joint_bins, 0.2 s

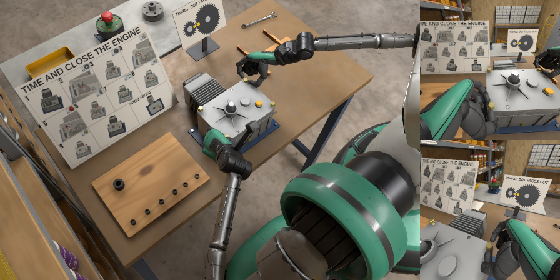R joints 51 51 -74 95 62 -29 53, 517 -97 1001, -5 57 -82, 100 8 -1, 12, tips 18 28 106, 17 66 108, 6 44 74, -10 40 66, -21 40 59. L joints 2 50 -38 128 10 -51 88, 390 90 1000, 14 -56 -82, -97 -25 1, 10, tips 18 -30 105, 19 -65 107, 6 -44 71, -9 -40 62, -21 -39 57. Torso joints 436. Base. Camera 5 471 1926, 39 -32 -87, -63 -78 0

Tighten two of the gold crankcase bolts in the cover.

128 128 128 127 131 129 124 32 128 128 128 128 128 128 128 128 128 128 128 128 128 128 128 129 128 127 128 129 128 127 27 128 128 128 128 128 128 128 128 128 128 128 128 128 128 128 128 128 128 128
